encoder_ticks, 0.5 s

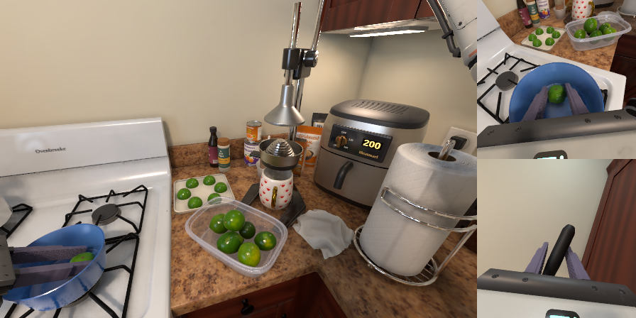R joints 109 15 -39 37 -125 29 -14, 778 -198 1609, 91 27 31, 22 -96 19, 44. L joints 77 103 -89 123 -70 34 -33, 433 339 982, 58 -47 -67, -63 -78 0, 46. Torso joints 382. Base. Head 0 29. Camera 161 0 1378, 88 0 -48, 0 -100 0
3291,2214,1600,2475,626,2378,1890,44,2920,3217,1032,3453,1251,2431,1675,46,382,0,0,2048,2045,2373

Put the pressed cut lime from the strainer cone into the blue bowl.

3291,2214,1600,2474,626,2377,1890,44,2917,3218,1034,3457,1242,2427,1689,61,382,0,0,2048,2044,2373
